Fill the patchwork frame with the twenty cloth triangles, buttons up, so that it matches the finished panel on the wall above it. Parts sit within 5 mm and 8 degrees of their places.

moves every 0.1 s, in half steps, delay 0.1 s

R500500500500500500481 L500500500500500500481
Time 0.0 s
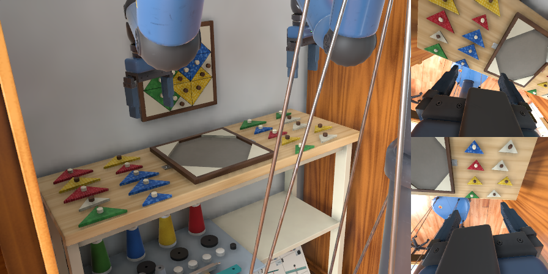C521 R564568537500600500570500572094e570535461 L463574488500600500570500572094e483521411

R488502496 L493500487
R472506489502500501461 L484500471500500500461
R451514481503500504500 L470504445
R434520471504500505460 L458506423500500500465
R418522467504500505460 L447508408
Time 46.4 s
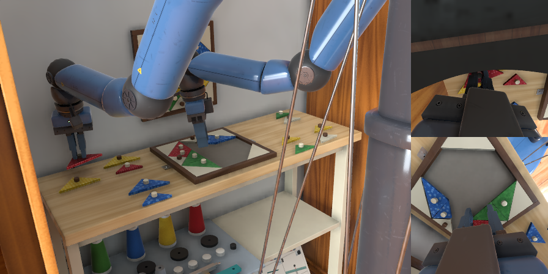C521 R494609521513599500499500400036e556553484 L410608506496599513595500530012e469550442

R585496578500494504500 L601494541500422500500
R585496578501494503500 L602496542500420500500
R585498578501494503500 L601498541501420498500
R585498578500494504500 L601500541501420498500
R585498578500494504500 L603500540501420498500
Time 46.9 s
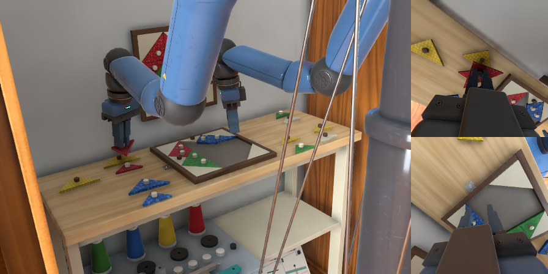C521 R517608542508600500504500400036e570558488 L438606517488599507551500586012e484555443

R584500580501494503500 L603500540500418500500
R585502578501494503500 L603502540500418500500
R585502578501494503500 L603502540501420498500
R586502581501496503500 L603502540501420498500
R584504580500496504500 L597504539500424500500
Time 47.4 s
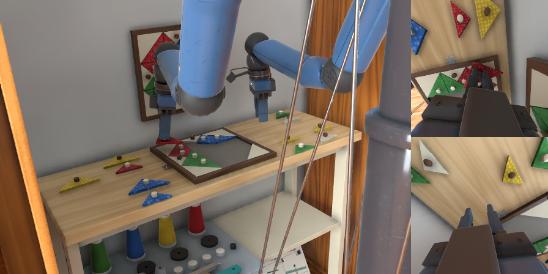C521 R538609561505600500510500400036e578559494 L464607527486599497485500599012e493554451

R583506577500494504500 L588506534502432501500
R577514571501494503500 L568504525503446499500
R570520563501496503500 L547506519501462498500
R554520547501496503500 L524522511501478498500
R537514533 L508536502
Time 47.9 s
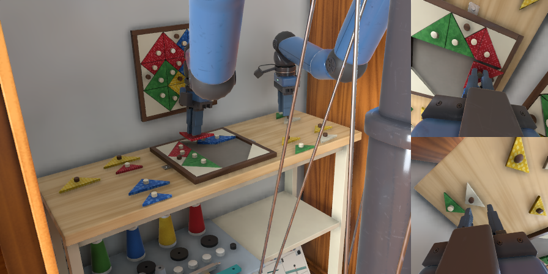C521 R561612581501600500514499401036e584555505 L485608535489599491434500575012e500548461

R517506518 L501528498500500500500
R504502505
hold
hold
hold
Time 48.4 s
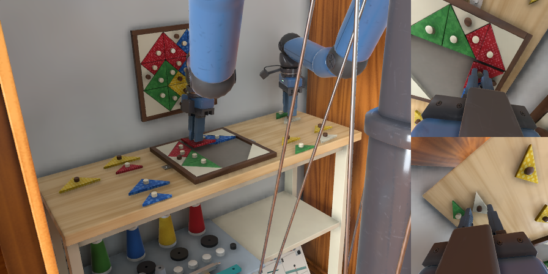C521 R566614586500600500515500401036e586553509 L486613535490599490432500573012e500548462

hold
R500502500 L498500499
R498506499 L497502496
R498506499 L497508496
R497506501502498501490 L498512499
R499508502 L496510503
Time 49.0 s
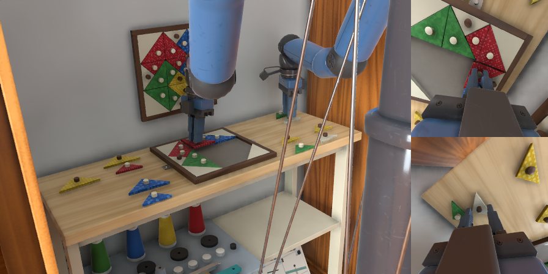C521 R565615586500600500515500401036e585553509 L485614535490599490432500573012e500548461

R500510500500500500484 L494506506
R500508500 L495502504
R500506500500500500480 L496502503500500500510
hold
hold
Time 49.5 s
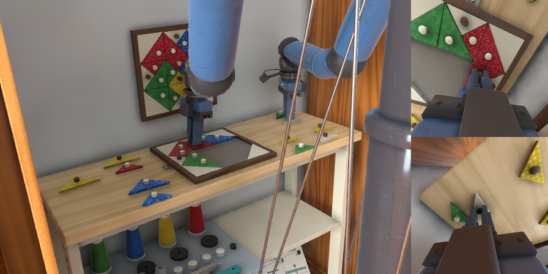C521 R565618586500600500516500401014e585553509 L485616536490599490432500573012e499547463

hold
L500500500
hold
R501496498 L503494499
R501474498 L502474501
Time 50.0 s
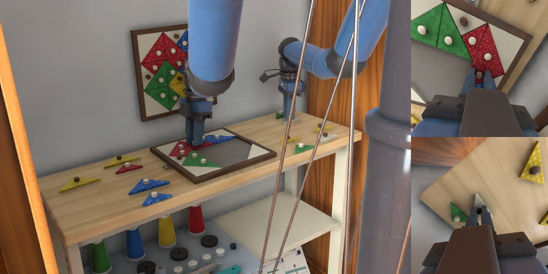C521 R565618586500600500516500401012e585553509 L484616536490599490432500573022e499547463

R501452498 L498458499500502500514
R491454488498490499500 L482468488500512500500
R477468472498476499500 L460488474501524498500
R455478453500458500500 L435496460502540496500
R440482438500442500500 L417496448502554496500
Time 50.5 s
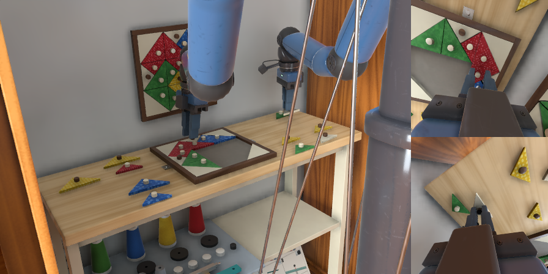C521 R563609583500600500524500403012e585554506 L480610533489599492439500579028e498550459

R430488428500432500500 L404494439502562496500
R425494421500428500500 L397494435501566494500
R422498417498426499500 L395498434501568494500
R421500419497424501500 L397500435500570496500
R423502420499424502500 L396500432497570496500
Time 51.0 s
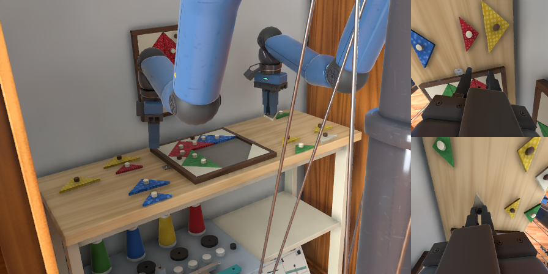C521 R546606566500600501573500431012e581559494 L457609519492600499486500599036e490557444

R425504421500426500500 L395500434497570496500
R427506424500430500500 L396502432498570495500
R434506433497438501500 L397506433497570496500
R449506447497450501500 L403514436497566496500
R464508462500464500500 L414520444496558498500
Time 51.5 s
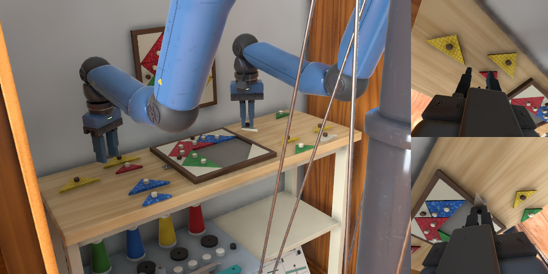C521 R524607543500600500600500499012e578561485 L425609499498600502555500583036e479556438

R481524481500482500500 L434522458496544498500
R496538495 L454518471496532500500
R502528501 L478510486497516501500
hold
L500498500
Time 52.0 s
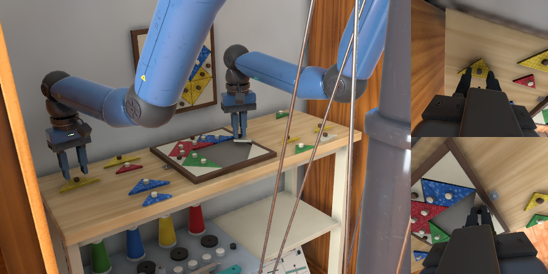C521 R519613538500600500599500516012e577561483 L409615488500600500582500558036e470553437

hold
hold
hold
R497502501 L502504501500502500500
R497504501 L502506501
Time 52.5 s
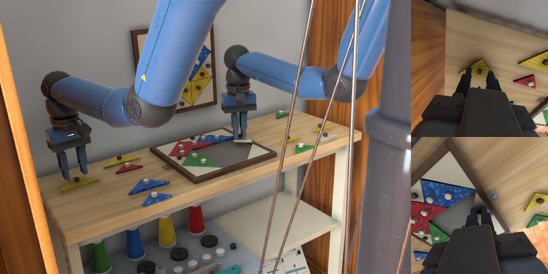C521 R519613538500600500599500516012e577561483 L409615488500600500582500558036e470553437

R499508502 L502506501
R500512500 L502506501500500500490
R501510503 L500510500
R503506504 L500512500500500500484
R503502504 L500508500
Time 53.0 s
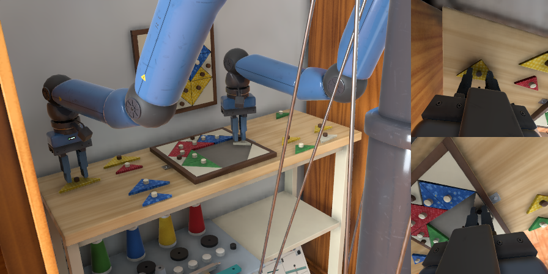C521 R518616538500600500599500516012e577561484 L409617489500600500582500557025e470553437

R502502501500500500510 L500504500502500501480
hold
L501502498500500500500
hold
R500496500 L500498500
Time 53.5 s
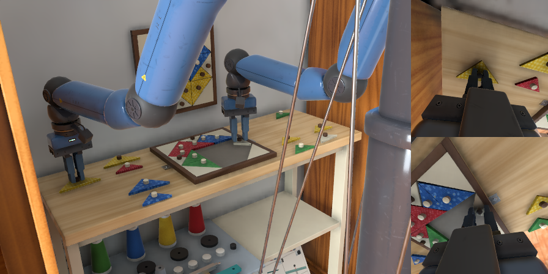C521 R519616539500600500599500516022e577561484 L409618489500600500582500557012e470553437

R502474501 L501476498
R504456500500500500514 L503452499500498500500
R514466503500498500500 L520456504500496500500
R527488508 L542472511500492500500
R544496515502498501500 L566480520500488500500
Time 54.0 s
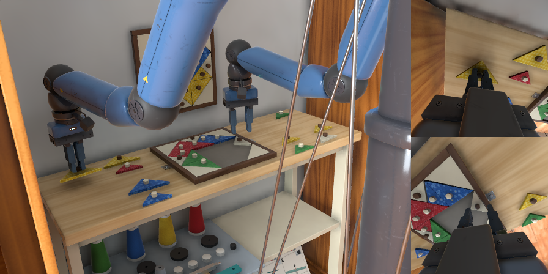C521 R521610539500600500599500517036e577561484 L412610489500600500581500559012e472554437

R557496522502496501500 L588480527500484500500
R566496525503496499500 L605486529498480499500
R571496525503496499500 L614492532499478497500
R572496523502496501500 L616496533501478498500
R571496525502496501500 L616498533501478498500
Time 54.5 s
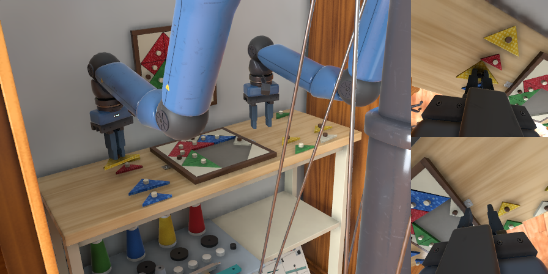C521 R536609545500600502598500520036e584563481 L435606496500600500570501571012e485559434

R571498525503496499500 L618500534501478498500
R573498526503496499500 L617500536500478500500
R573500526503496499500 L617500536500478500500
R572500527503496499500 L616500533501478498500
R571502525503496499500 L616502533501478498500
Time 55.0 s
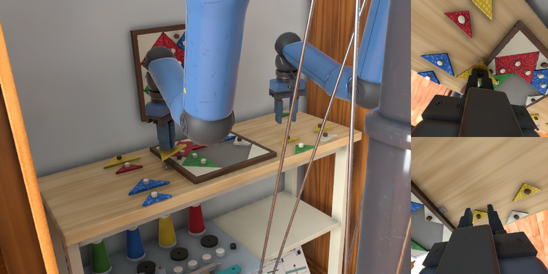C521 R556608551499600504597500524036e590564478 L468606505499600500554501584012e496562432

R571504525503496499500 L617502536501478498500
R571506525503496499500 L617502536501478498500
R571508525502496501500 L615504535501478498500
R565514524502496501500 L607506533501478498500
R555520521 L599506531501480498500
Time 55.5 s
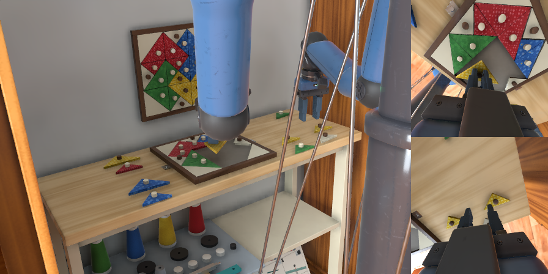C521 R575610558498600505596500527036e594564478 L500607514499600500535500594012e504561436

R543520514503498499500 L578504524501486498500
R531514510 L554506518500490500500
R516506504 L527522510
R504502502 L508536502
L500528500501500498500
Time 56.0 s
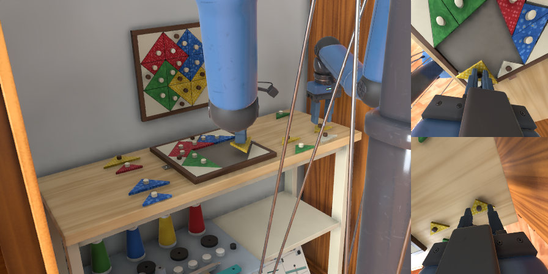C521 R586614562498600507596500529036e595564479 L518611520499600500523501597012e509559441

hold
hold
hold
R500502500 L498500499
R498504499 L496502498
R498506499498498499500 L498508499
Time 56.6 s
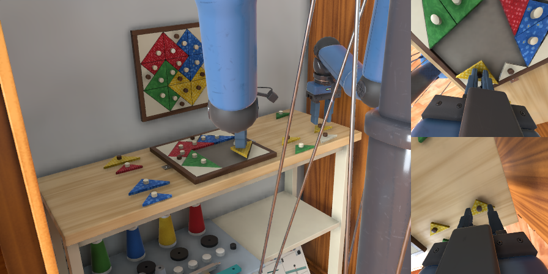C521 R586614562498600507596500529036e595564479 L518614520500600500523500597012e509559441

R500508500498498499490 L500512500
R500508500 L502510501
R500510500500500500484 L504506500
R501510498
R500506500500500500480 L501500498500500500510
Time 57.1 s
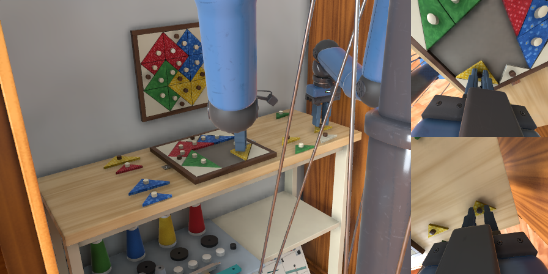C521 R586617562498600506595500530020e595564479 L518616520500600500523500597012e509559440

hold
L500500500
hold
R500496500 L500496500
R500474500 L500476500
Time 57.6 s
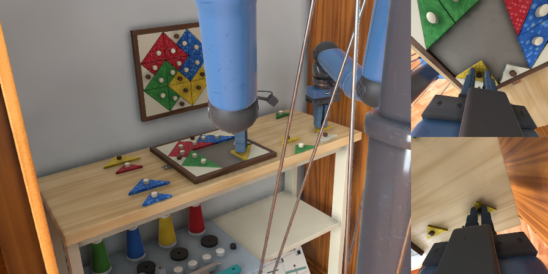C521 R586618562498600506595500530013e595564479 L518616520500600500523500597022e509559440

R498452499502500501500 L499458497500500500514
R482454490 L485468490500506500500
R461468479 L467488477499514502500
R435478469 L446496466501520503500
R413482460500498500500 L430494457501526503500
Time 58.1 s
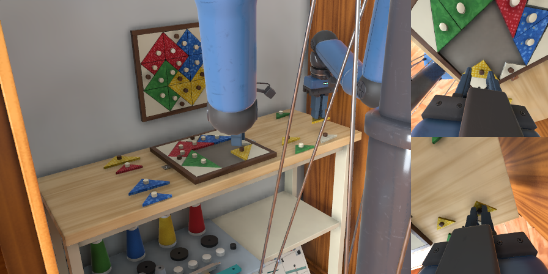C521 R582609560498600507595500530013e595564478 L515610517499600500528500596036e508560438

R397488451 L418494449501530503500
R388494446499496502500 L414496444501532503500
R385498447 L412498443501534503500
R385500447499498502500 L411498445501534503500
R385502447499496502500 L410500444501534503500
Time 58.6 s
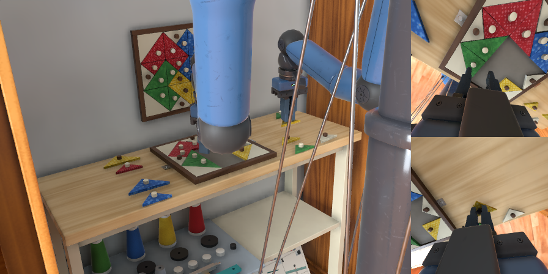C521 R557606549498600507595499532013e592565475 L495609505498600502551500586036e503564425

R385504447 L411502443501534503500
R391506450499498502500 L412504443501534503500
R401506456499498502500 L413506446501534503500
R423506465 L417514451503532504500
R445508475499498502500 L428522457503528504500
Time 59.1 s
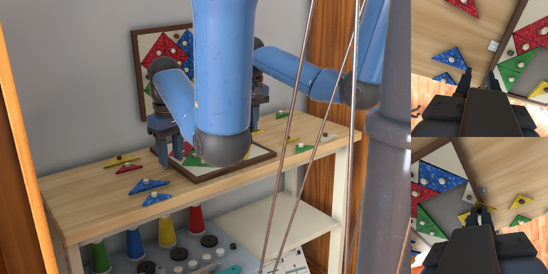C521 R524607534498600507594500534013e583564477 L469609489498600504578499563036e502565414

R471522487 L446524466501522503500
R493536496 L462518477499514502500
R502528501500500500500 L481510490499508502500
hold
L500500500
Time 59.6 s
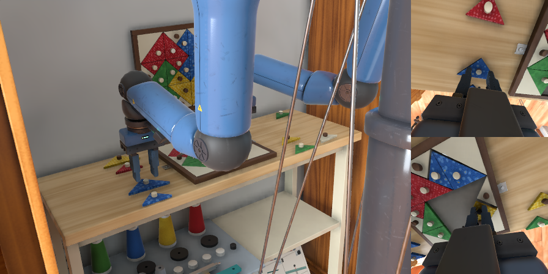C521 R516613530498600506594500535013e581563478 L455614481497600506588500547036e502565412

hold
R500500500
R497502501 L500502500
R497504501 L500506500
R499508502 L500508500500498500500
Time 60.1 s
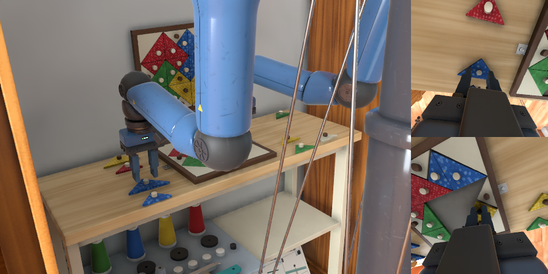C521 R516614530498600507594500535013e580563478 L455615481497600506588500547036e503565412

R500512500 L500508500499498502490
R503510499 L500510500
R504506500 L501510498500500500484
R504504502 L501508498
R502502501500500500510 L500504500502500501469
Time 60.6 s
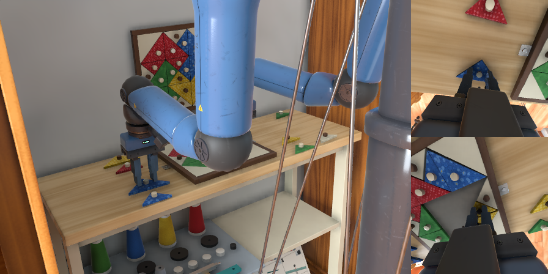C521 R516616530498600507594500535013e581563477 L455617480496600505588501548031e503565412

L500502500
L500500500500500500500
hold
R500496500 L500496500
R501476498 L500474500
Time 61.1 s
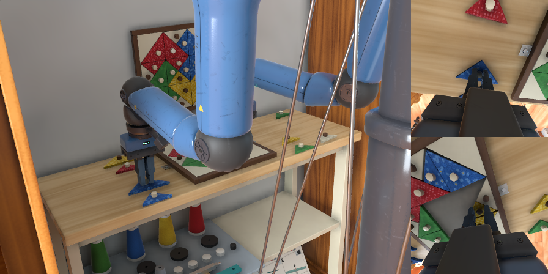C521 R517616531498600507594500535023e581563478 L455618480496600506588501548012e503565412

R504456500500500500513 L503454504
R520466502500496500500 L515454515501494498500
R536488506500492500500 L529468530501486498500
R556496510500488500500 L548478553500478500500
R574494515500486500500 L564482571500470500500
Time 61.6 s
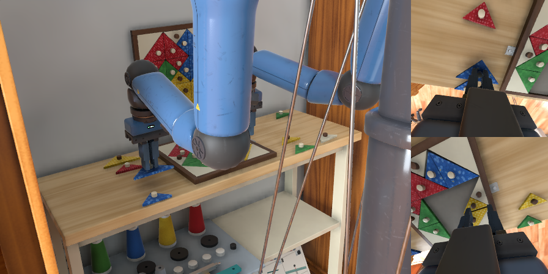C521 R522610531497600507592500539036e583564477 L460608485496600506584500554012e502565413

R587496515500484500500 L576488582500464500500
R593496516500480500500 L584494589501462498500
R593496516501480498500 L587496591501460498500
R593498516501480498500 L587498592501460498500
R596500516501480498500 L587502592501460498500
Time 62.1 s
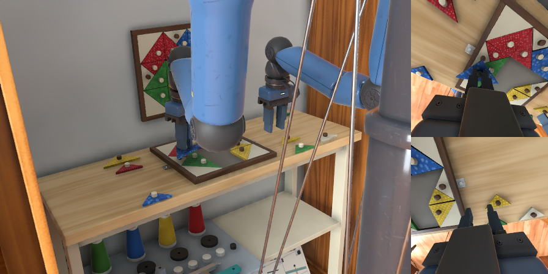C521 R547608536496600506584500554036e594565469 L482606508494600504560501580012e501563427

R596502516500480500500 L585504591501460498500
R595504517498480499500 L580504587501462498500
R592506518499480497500 L574506578502466501500
R585514514501482498500 L557506563502474501500
R577522512501484498500 L540506544501480498500
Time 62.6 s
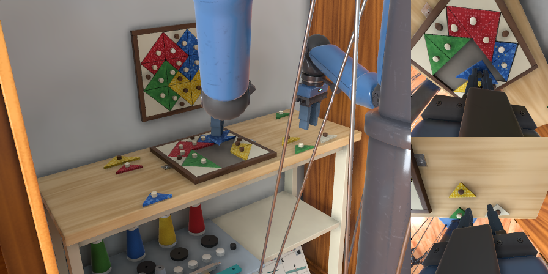C521 R573609540495600505572501569036e598565462 L504608531492600501529501596012e506556449

R558522511501488498500 L520522522
R539520508501492498500 L503538506
R520512504 L498528499
hold
hold
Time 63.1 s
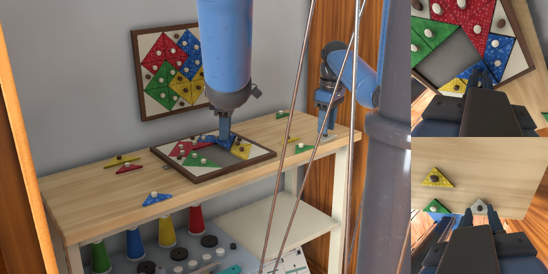C521 R584614542494600504566500575036e597565461 L507613536493600501523500597012e507552455

L498500499
hold
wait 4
R500502500 L499502497
R500506500 L499504497500498500500
R501506498500498500500 L498508499
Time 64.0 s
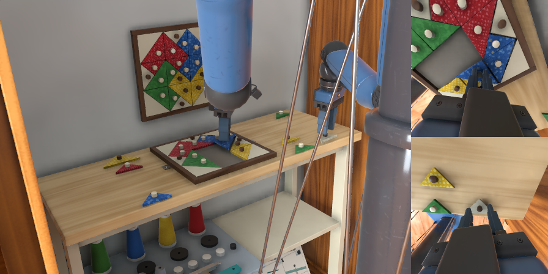C521 R584614542495600505566500575036e597565461 L507614535493600501523500597012e507553455

R501506498500498500491 L500512500
R500508500 L504510505
R500510500500500500485 L507504508
R500510500 L503502506
R500506500500500500480 L501502503502500501510
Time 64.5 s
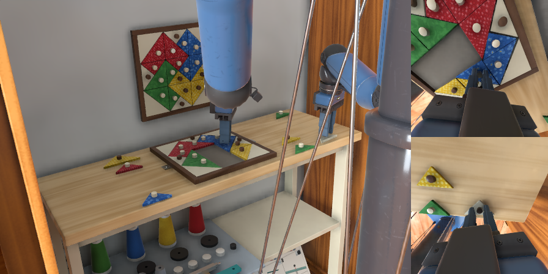C521 R584617542495600505566500575021e597565460 L508616536493600501522500597012e508552456

hold
hold
hold
hold
hold
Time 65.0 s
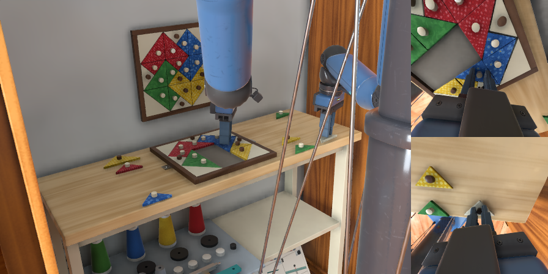C521 R584618542495600505566500575013e597565460 L508616536493600502522500597022e508552456

R501496498 L500494500
R501474498 L500474500
R496454498 L498458499498500499514
R482456490500502500500 L486468492498502499500
R465470481 L469488486500504500500
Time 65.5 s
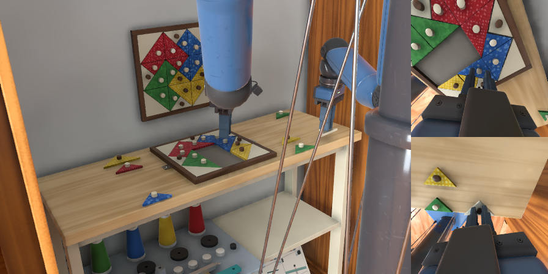C521 R584611542495600505566500575013e597565461 L507611536493600501523500597022e508552456

R442478469500502500500 L449496477500506500500
R421482457500504500500 L434494471499508497500
R406488451 L423494465499510497500
R397494447499504502500 L418496462499510497500
R396496444 L417498464499510497500
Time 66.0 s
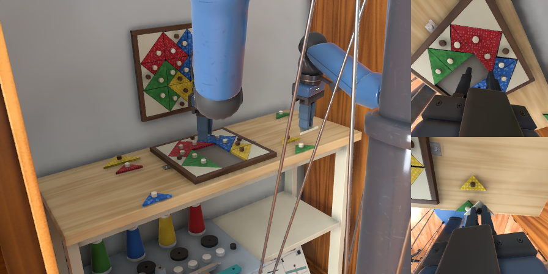C521 R564606531496600505568499573013e600565458 L491609529495600502530500595036e502555450

R396498444499504502500 L417498464498510499500
R394500443499504502500 L415498463498510499500
R394502445499504502500 L415500463498508499500
R394504445499504502500 L415502463498508499500
R395504446499504502500 L418502462499510497500
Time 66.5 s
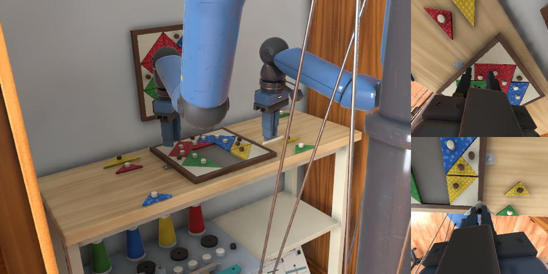C521 R535606516496600506571499571013e599565463 L467609519497600501538500592036e494558443

R401506447 L418504462499510497500
R410506451497504501500 L417506464498510499500
R430504462 L422514467498508499500
R450506475499502502500 L434520471500508500500
R473524487 L451522478500506500500
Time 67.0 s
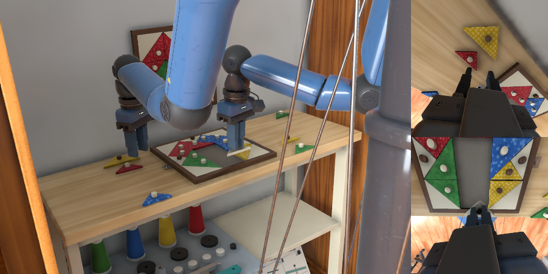C521 R512608504496600505573499568013e587565469 L445612509500600500546500589036e487557441

R493538496 L466516484500504500500
R500528500 L482508490
R502508501
hold
hold
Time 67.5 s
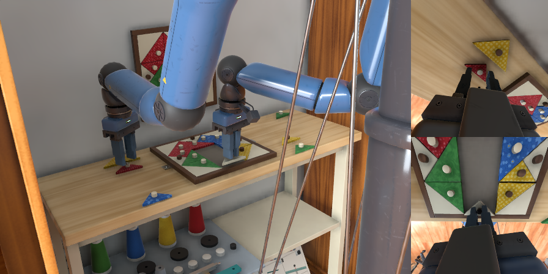C521 R510613503495600505573500568013e586565469 L439615506500600500549500587036e483557440

hold
hold
R500502500 L501502503
R500506500500498500500 L501506503
R500510500 L501506503497500501500
R500512500 L502506501497500501490
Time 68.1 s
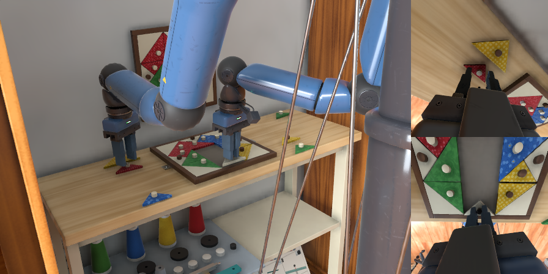C521 R510614503496600505573500569013e586565469 L439615507500600500549500587036e483557440

R499510497 L500508500
R500506496 L501512498500500500484
R502502496 L501508498
R502502496500500500510 L500506500500500500480
hold
